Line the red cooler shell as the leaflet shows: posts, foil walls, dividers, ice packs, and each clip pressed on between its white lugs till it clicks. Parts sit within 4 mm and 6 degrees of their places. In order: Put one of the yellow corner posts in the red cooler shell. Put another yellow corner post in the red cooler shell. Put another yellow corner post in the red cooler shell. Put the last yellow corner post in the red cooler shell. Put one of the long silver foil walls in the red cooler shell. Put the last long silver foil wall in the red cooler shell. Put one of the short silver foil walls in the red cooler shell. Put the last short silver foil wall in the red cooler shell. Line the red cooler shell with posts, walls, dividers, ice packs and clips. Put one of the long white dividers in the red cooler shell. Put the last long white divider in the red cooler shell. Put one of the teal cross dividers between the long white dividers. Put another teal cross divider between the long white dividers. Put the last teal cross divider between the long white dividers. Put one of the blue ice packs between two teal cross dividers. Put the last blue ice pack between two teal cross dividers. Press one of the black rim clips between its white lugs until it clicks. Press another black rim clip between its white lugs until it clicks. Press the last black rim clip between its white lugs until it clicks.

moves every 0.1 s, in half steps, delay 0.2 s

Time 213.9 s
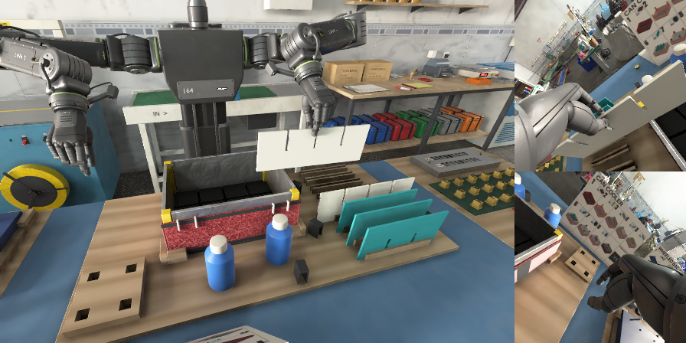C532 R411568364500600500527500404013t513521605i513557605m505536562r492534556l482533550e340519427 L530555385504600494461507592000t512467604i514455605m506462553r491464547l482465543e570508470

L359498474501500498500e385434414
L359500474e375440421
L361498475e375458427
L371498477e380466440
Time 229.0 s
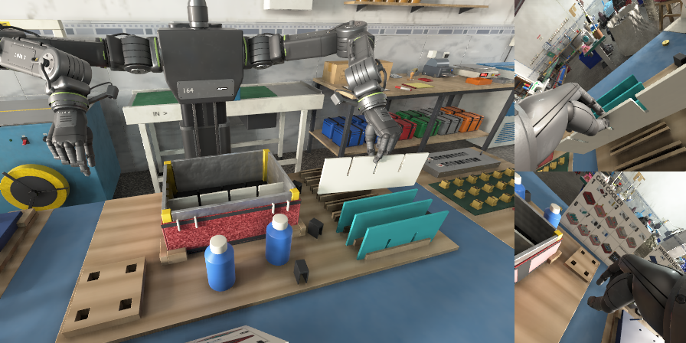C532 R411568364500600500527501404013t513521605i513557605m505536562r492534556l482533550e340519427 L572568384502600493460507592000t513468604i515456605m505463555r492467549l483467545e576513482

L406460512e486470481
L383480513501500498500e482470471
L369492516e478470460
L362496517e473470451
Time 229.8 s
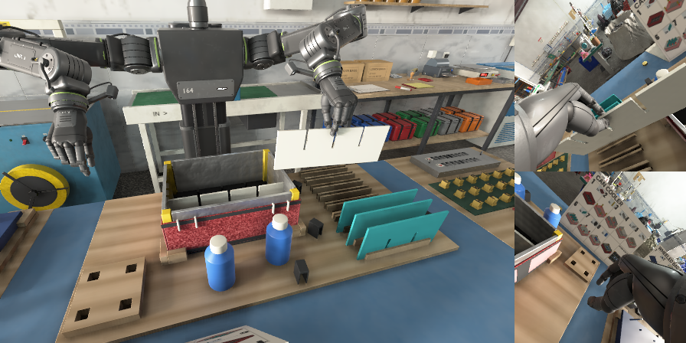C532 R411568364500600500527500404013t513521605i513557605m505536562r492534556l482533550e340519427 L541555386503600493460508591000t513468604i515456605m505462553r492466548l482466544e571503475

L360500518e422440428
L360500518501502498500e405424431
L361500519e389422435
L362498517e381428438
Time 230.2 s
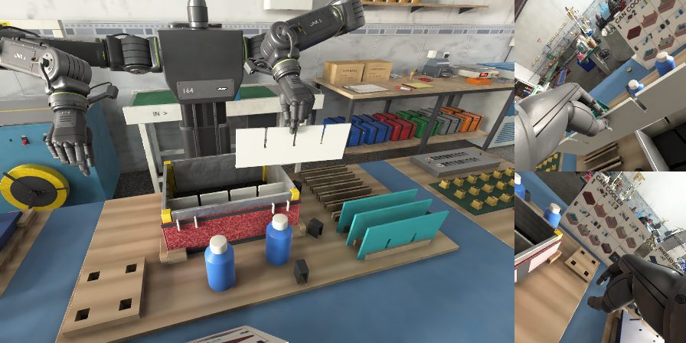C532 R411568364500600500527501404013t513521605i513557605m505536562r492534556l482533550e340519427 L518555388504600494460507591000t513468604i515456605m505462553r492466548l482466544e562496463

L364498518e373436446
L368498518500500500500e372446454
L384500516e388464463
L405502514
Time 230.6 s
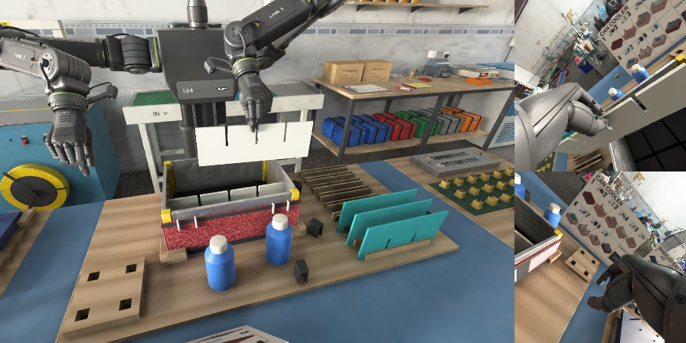C532 R411568364500600500527500404013t513521605i513557605m505536562r492534556l482533550e340519427 L498555390505600494461507592000t513468604i515456605m505462553r492466548l482466544e543484453

L434508511500500500500
L460514507
L481512505
hold
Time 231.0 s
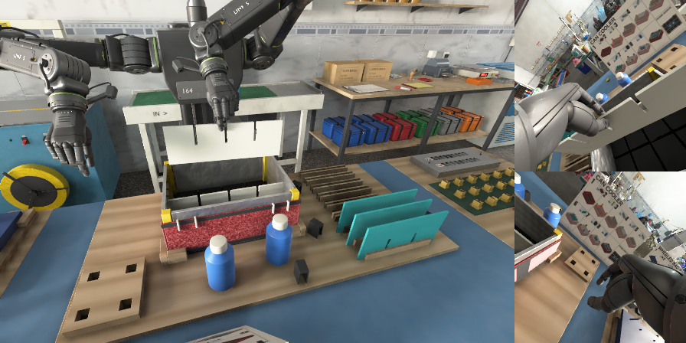C532 R411568364500600500527500404013t513521605i513557605m505536562r492534556l482533550e340519427 L478555392506600494461508592000t513468604i515456605m505462553r492466548l482466544e527479447

L498502504
Lt503489497r500499499l500499499
hold
hold
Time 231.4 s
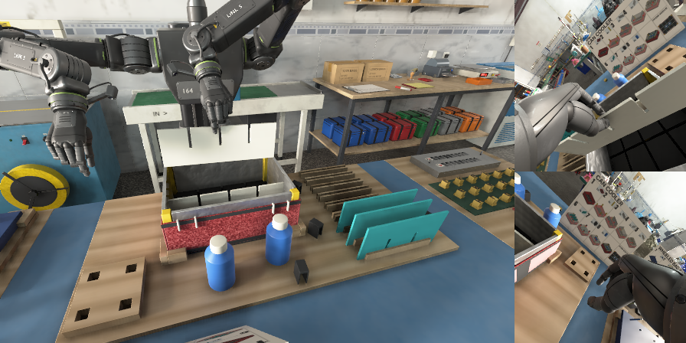C532 R411568364500600500527501404013t513521605i513557605m505536562r492534556l482533550e340519427 L475557392506600495461507592000t513468604i515456605m505462553r492466548l482466544e525480445

hold
Lt502489496r500499500
L506498502
hold
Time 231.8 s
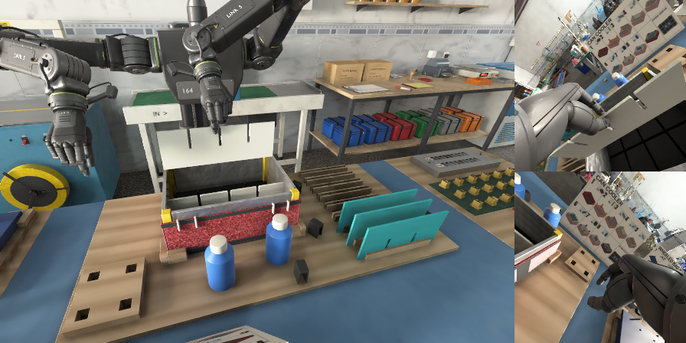C532 R411568364500600500527500404013t513521605i513557605m505536562r492534556l482533550e340519427 L475557392506600495461507592000t514468604i515456605m505462553r492465547l482465543e525480445

hold
hold
hold
Ll501501502
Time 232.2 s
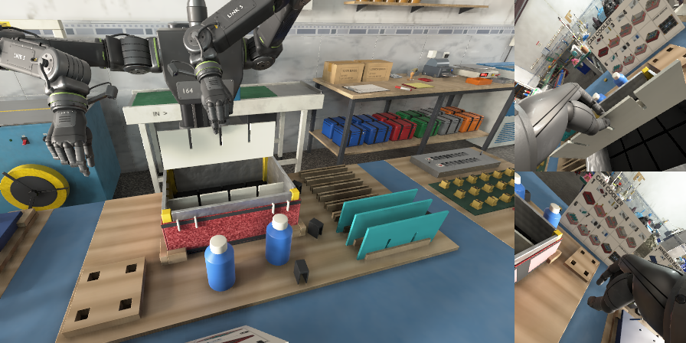C532 R411568364500600500527500404013t513521605i513557605m505536562r492534556l482533550e340519427 L476557392506600495461507592000t514468604i515455605m505462553r492464547l482465543e525480445

hold
hold
Ll501501501
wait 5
L500500504501504494500
L499502506501506487500
L499508506
L500512504
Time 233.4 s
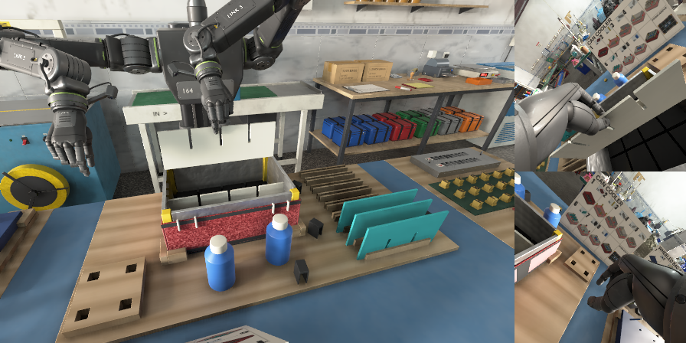C532 R411568364500600500527500404013t513521605i513557605m505536562r492534556l482533550e340519427 L476557392508600495462508592000t514468604i515455605m505462553r492464547l483467545e525480445

L501518503
L501522503
L499520502
L495514502
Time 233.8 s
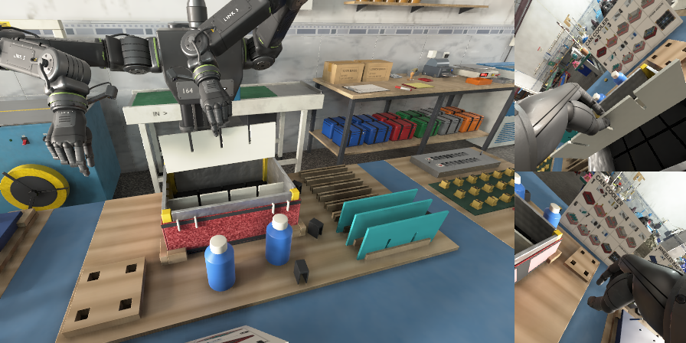C532 R411568364500600500527500404013t513521605i513557605m505536562r492534556l482533550e340519427 L475559392511599495464509593000t514468604i515455605m505462553r492464547l483467545e523480444

L495508502
L499508502
L503510503498500504500
L507516505499500506500e505506498
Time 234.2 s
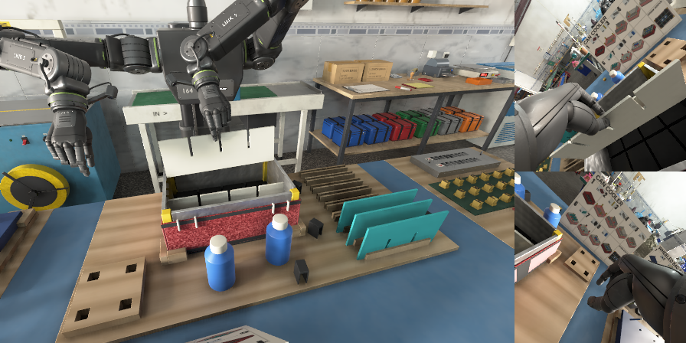C532 R411568364500600500527500404013t513521605i513557605m505536562r492534556l482533550e340519427 L475562392511599495464509593000t514468604i515455605m505462553r492464547l483467545e522482443

L508528506499500506500
L508542506
L505564504
L503584503
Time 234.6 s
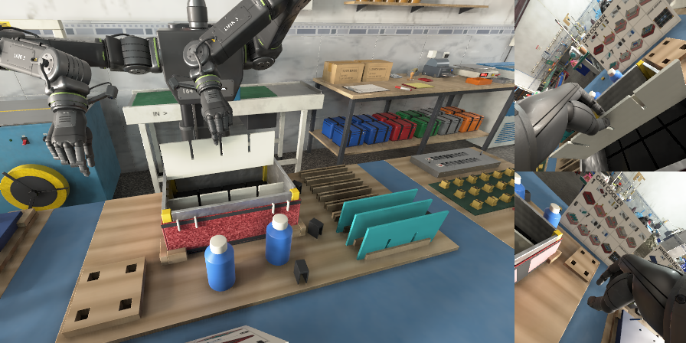C532 R411568364500600500527500404013t513521605i513557605m505536562r492534556l482533550e340519427 L475565393509599495464508593000t514468604i515455605m505462553r492464547l483467545e522483442

L501598503e479556458
L501598503e478560460
L500572504e481544472
hold
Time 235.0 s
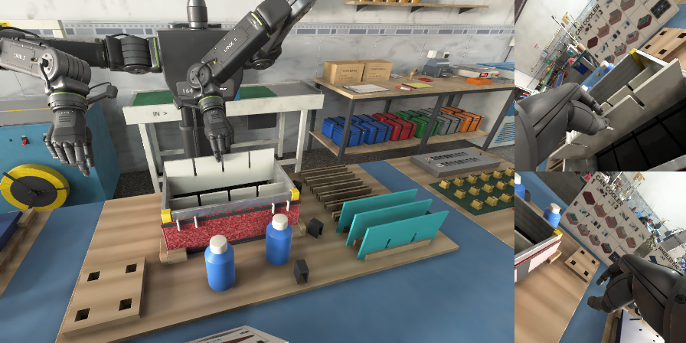C532 R411568364500600500527500404013t513521605i513557605m505536562r492534556l482533550e340519427 L476579392509599495463508593000t514468604i515455605m505462553r492464547l483467545e521490437

hold
L503502503
hold
hold
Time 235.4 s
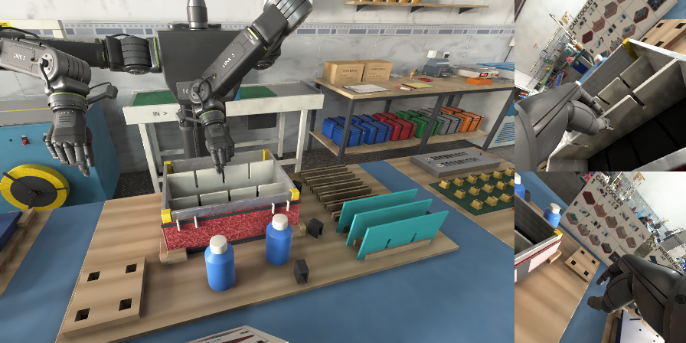C532 R411568364500600500527500404013t513521605i513557605m505536562r492534556l482533550e340519427 L476586393509599495464508593000t514468604i515455605m505462553r492464547l483467545e519495434

L502500501498502499500
L503502499
L503502499498504499500
L503504499
L502506501
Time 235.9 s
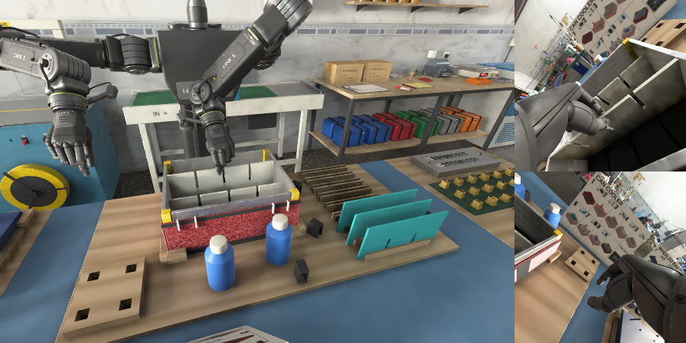C532 R411568364500600500527500404013t513521605i513557605m505536562r492534556l482533550e340519427 L476586392509599494464509593000t514468604i515455605m505462553r492464547l483467545e519495434

L501510503
L501512503
L501512503
L503514503497500501500
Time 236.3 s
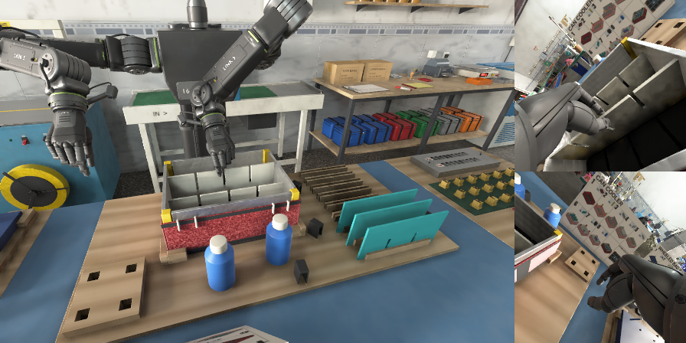C532 R411568364500600500527500404013t513521605i513557605m505536562r492534556l482533550e340519427 L476588392509599494465509593000t514468604i515455605m505462553r492464547l483467545e519496433

L503514503
L504514502496500500500
L502512501
L501510503
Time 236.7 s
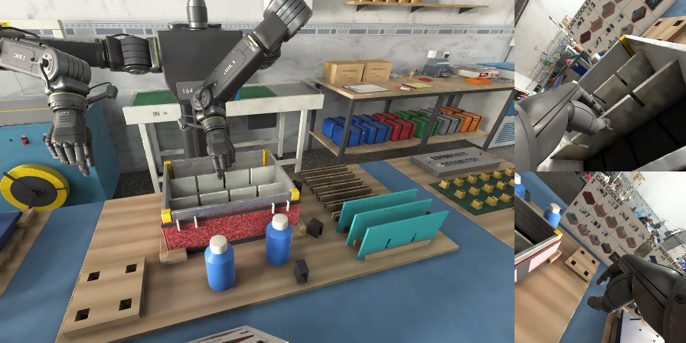C532 R411568364500600500527500404013t513521605i513557605m505536562r492534556l482533550e340519427 L476590392509599493465510593000t514468604i515455605m505462553r492464547l483467545e519498432

L501506503
hold
hold
Lt501494498i501507498l500501501
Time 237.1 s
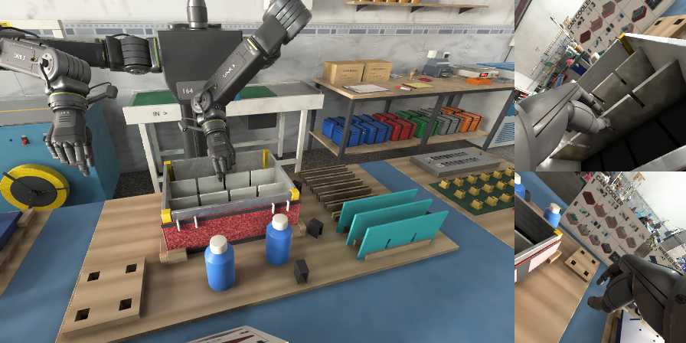C532 R411568364500600500527500404013t513521605i513557605m505536562r492534556l482533550e340519427 L476592392509599492465511593000t514468604i515455605m505462553r492464547l483467545e518499432

L502500501t500499500i500501500l500500501
L503500499t500501500i500499500l500499500
L503500499t500502500i500499499l500499500
L503500499t500502500i500498500
Lt500503500i500498500
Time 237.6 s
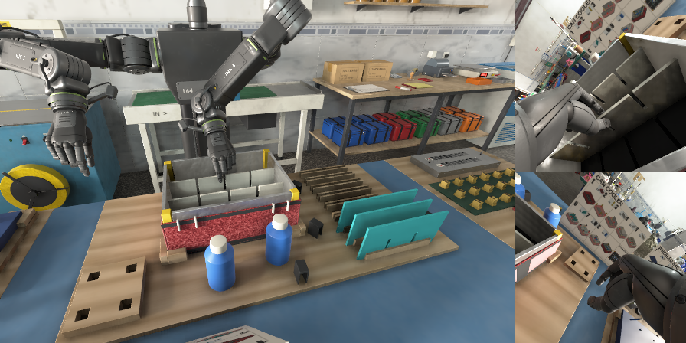C532 R411568364500600500527500404013t513521605i513557605m505536562r492534556l482533550e340519427 L476592392509599492465511593000t514469604i514454606m505462553r492464547l482467545e518500432

L503498499t500507500i499492500m500501502r500500501l500500501
Lt500507500i499491500m500501504r500503503l500501503e510508498
L503496499t499505500m500502505r500502505e514514497
L502492501t499503500i499496500m500500505r500501503l500500503e518514499
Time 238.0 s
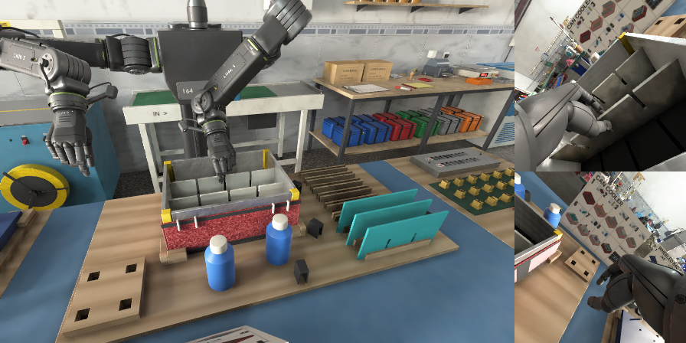C532 R411568364500600500527500404013t513521605i513557605m505536562r492534556l482533550e340519427 L476592391509599492465511593005t513474604i514449605m505463554r492464548l482467545e518500432

L502478501i499499500m500500504r500500502l500499502
L501460503m500500504r500500502l501500501
L502434501m500500502l501500501
L506420502m500500502r500500502
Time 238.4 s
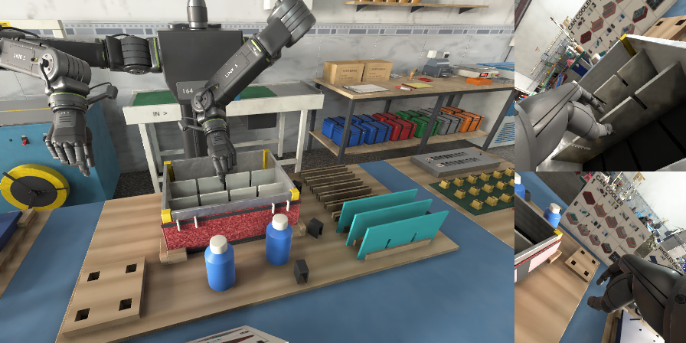C532 R411568364500600500527501404013t513521605i513557605m505536562r492534556l482533550e340519427 L477591391509599492465511593011t513478604i513443606m505464560r492466552l482467549e521501432

L520422500r500500502l500500501e530450532
L538436497e540458534
L567460490501500503500e559474536
L594480484e577488539
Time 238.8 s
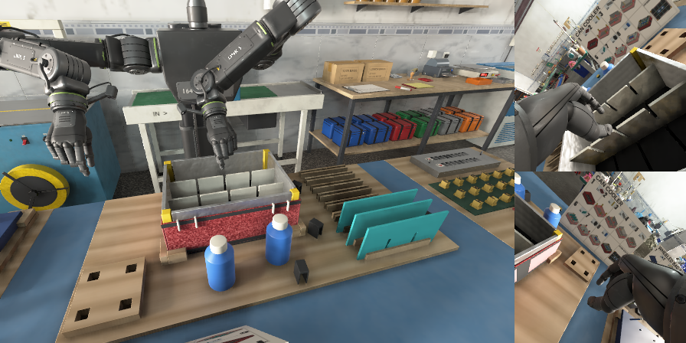C532 R411568364500600500527500404013t513521605i513557605m505536562r492534556l482533550e340519427 L478578391509599491465511593012t513478604i513443606m505464562r492466554l482467550e524494436

L617492480e590500545
L631498480501500503500e606518552
L638498478e621546558
L640500477501498503500e629572564
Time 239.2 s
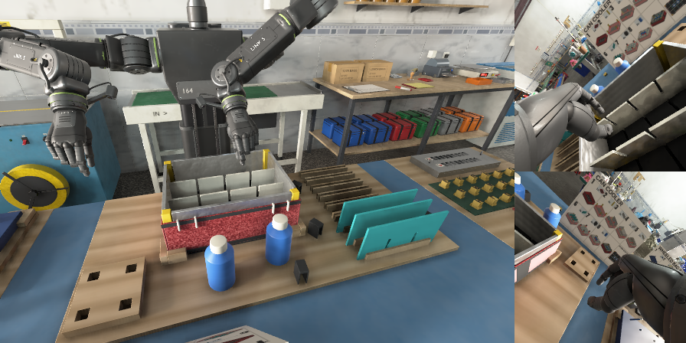C532 R411568364500600500527501404013t513521605i513557605m505536562r492534556l482533550e340519427 L493574388507599492465510593012t513478604i513443606m505464562r492466555l482467550e536491442

L643500476e618574570
L645502477499498502500e601570574
L645500477499500502500e582560572
L644500479e566544570
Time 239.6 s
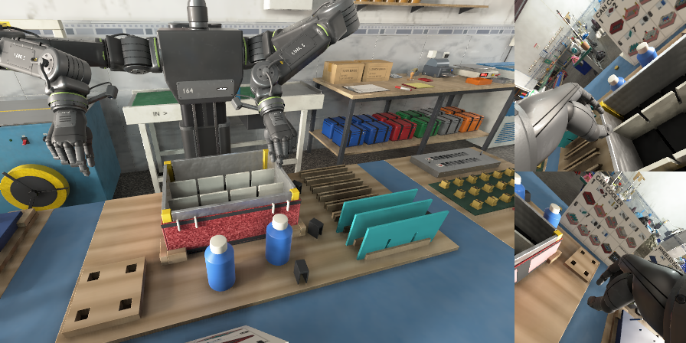C532 R411568364500600500527500404013t513521605i513557605m505536562r492534556l482533550e340519427 L515574384506600493465508593012t513478604i513443606m505464562r492466555l482467550e556500453

L642500478499500502500e552542561
L642500478499498502500e544542556
L642500478499498502500e533536545
L642498478499498502500e523524534
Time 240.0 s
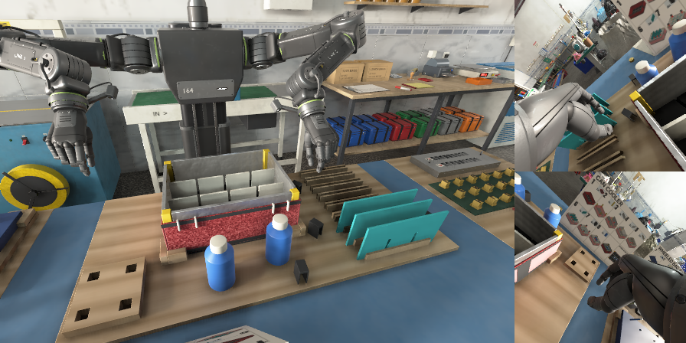C532 R411568364500600500527500404013t513521605i513557605m505536562r492534556l482533550e340519427 L539575380504600493465508593012t513478604i513443606m505464562r492466555l482467550e568508465

L640500477e514514523
L634500477499500502500
L617502480
L596510484499500502500
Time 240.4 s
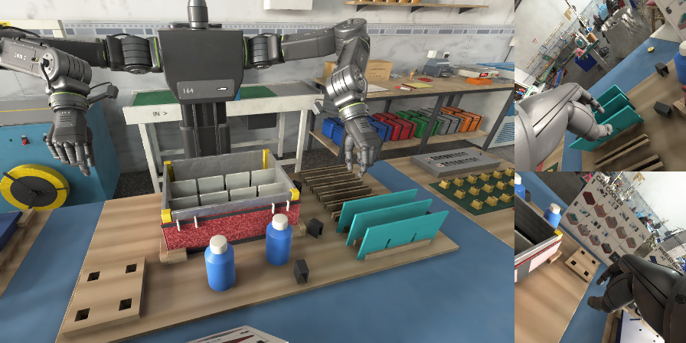C532 R411568364500600500527500404013t513521605i513557605m505536562r492534556l482533550e340519427 L562575376503600494464507593012t513478604i513443606m505464562r492466555l482467550e572513471

L565530491
L539550495
L520570500
L506576501
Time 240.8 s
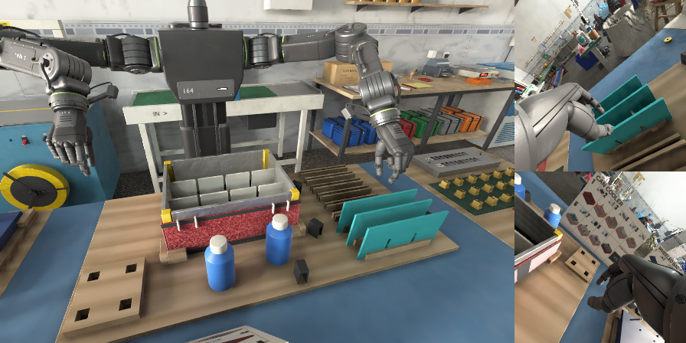C532 R411568364500600500527500404013t513521605i513557605m505536562r492534556l482533550e340519427 L577578374501600494464506593012t513478604i513443606m505464562r492466555l482467550e573516472

L501570503
L499556502
L499534502
hold
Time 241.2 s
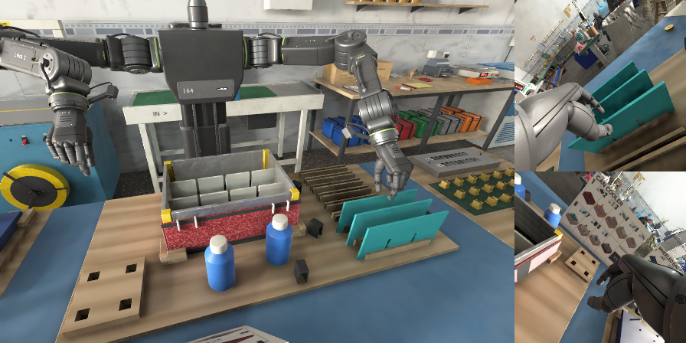C532 R411568364500600500527500404013t513521605i513557605m505536562r492534556l482533550e340519427 L579590374501600494464506593012t513478604i513443606m505464562r492466555l482467550e573521469

hold
hold
hold
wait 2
L497500503
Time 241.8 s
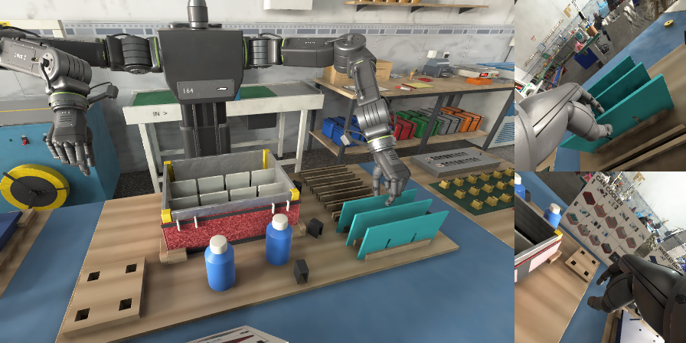C532 R411568364500600500527500404013t513521605i513557605m505536562r492534556l482533550e340519427 L579593374502600494464506593012t513478604i513443606m505464562r492466555l482467550e572523468

hold
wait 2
L499498502t500498500i500504500
Lt500495500i500506500
Li500506500
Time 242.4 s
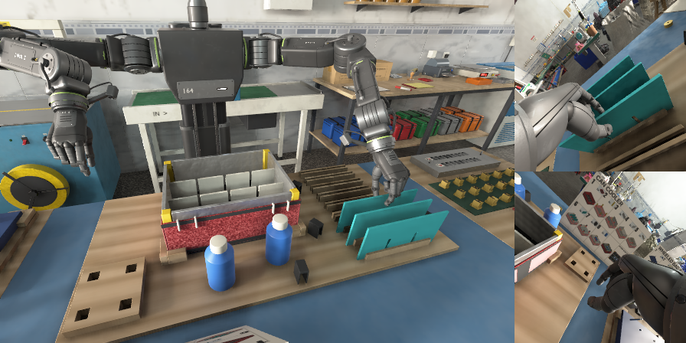C532 R411568364500600500527500404013t513521605i513557605m505536562r492534556l482533550e340519427 L578593374502600494464506593012t513478604i513443606m505464562r492466555l482467550e572523468

Lt500496500i501506500
Lt500496500i501506500
Lt500496500i501506500
Lt500496500i501506499
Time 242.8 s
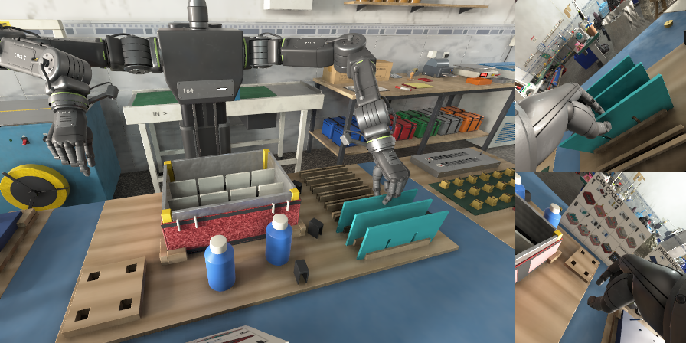C532 R411568364500600500527500404013t513521605i513557605m505536562r492534556l482533550e340519427 L578593374502600494464506593003t513473604i513450606m505464563r492466555l482467550e572523468

Lt500496500i501505499
L499496502t500499500i500502500
L499482502t500495498i500506498m500500499l500500499
L498462504t501491497i502511496m500500497r500500498l500500498
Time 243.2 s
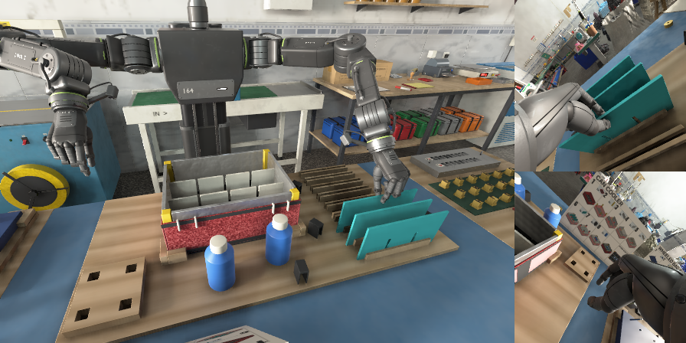C532 R411568364500600500527500404013t513521605i513557605m505536562r492534556l482533550e340519427 L578593374502600494464506593000t513470605i514455606m505464563r492466555l482467550e572523468

L498432504t501488496i502513495l501500498
L498404504i502511495m500500497r500500497l501500498
L499382502t502487495i502512495m500500497l501500498e502456516
L497370501r500500498e498450514
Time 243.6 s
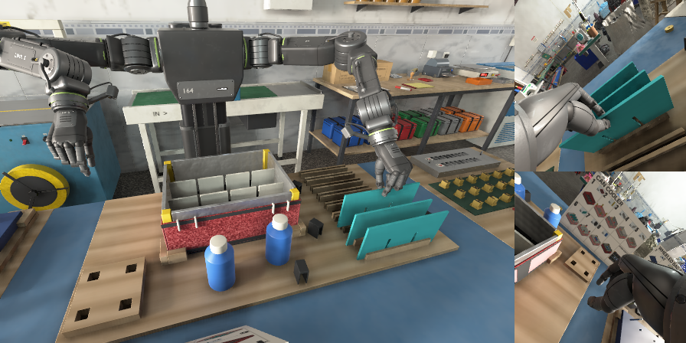C532 R411568364500600500527501404013t513521605i513557605m505536562r492534556l482533550e340519427 L578588374502600494464506593000t513469604i514457605m505464560r492466553l482467549e573521470

L490372502t502488496m500500497r500500498l500500498
L481382503
L465406505500510500500m500500497r500500498l500500498
L449434507500520500500
